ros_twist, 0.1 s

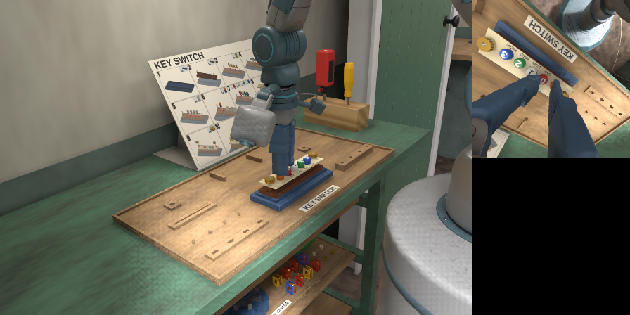R 433 107 77, -1 0 -100, -68 73 1, 21. Camera -243 485 442, 85 -35 -40, -41 -91 -6

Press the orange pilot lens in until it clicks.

twist: {linear: {x: 0.007, y: -0.007, z: 0.081}, angular: {x: 0.00, y: 0.00, z: 0.00}}
gripper: {position: 0.060}
